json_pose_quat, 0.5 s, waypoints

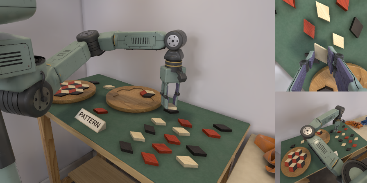R 664 -236 934, 0 -1 -100, -83 56 -1, 33. Base. Camera 21 -563 1270, 73 56 -38, 62 -79 3
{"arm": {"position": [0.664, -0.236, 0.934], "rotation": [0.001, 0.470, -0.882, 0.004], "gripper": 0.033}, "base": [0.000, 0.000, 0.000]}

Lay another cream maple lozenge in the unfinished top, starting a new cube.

{"arm": {"position": [0.706, -0.120, 0.934], "rotation": [0.002, 0.459, -0.888, 0.000], "gripper": 0.025}, "base": [0.000, 0.001, 0.000]}
